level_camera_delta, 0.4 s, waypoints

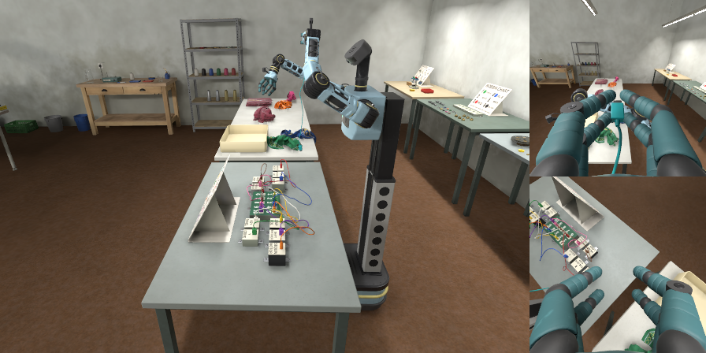R -8 385 2079, -42 82 -38, -67 0 74, 40, tips 19 -28 131, 19 28 131, -19 28 131, -19 -28 131. L 240 73 1911, 4 9 99, 100 0 -4, 4, tips 19 10 131, 19 -10 131, -19 -15 132, -19 15 132. Base. Camera 888, -1 43 90, 100 2 0

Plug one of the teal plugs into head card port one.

R500500500501500499501i500500500m500500500r500500500 L499501499500500500501t500500499i500500500m500539476r500461476 B500500500
